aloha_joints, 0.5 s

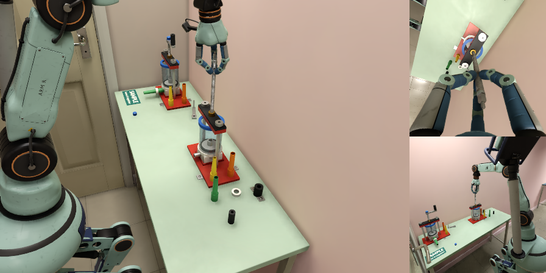R joints -10 7 73 -3 80 8, 502 78 361, 13 1 -99, 99 4 13, 6, tips 0 -11 146, 10 6 146, -10 6 146. Torso joints 107. Base. Camera 158 -691 741, 31 73 -60, 93 -36 3
[-0.178, 0.124, 1.282, -0.048, 1.392, 0.136, 0.04, 0.000, -0.011, 0.146, 0.010, 0.006, 0.146, -0.010, 0.006, 0.146, 0.107, 0.000, 0.000, 0.000]

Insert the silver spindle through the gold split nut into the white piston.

[-0.173, 0.124, 1.424, -0.048, 1.250, 0.138, 0.07, 0.000, 0.006, 0.136, -0.013, -0.009, 0.128, 0.013, -0.007, 0.129, 0.107, 0.000, 0.000, 0.000]
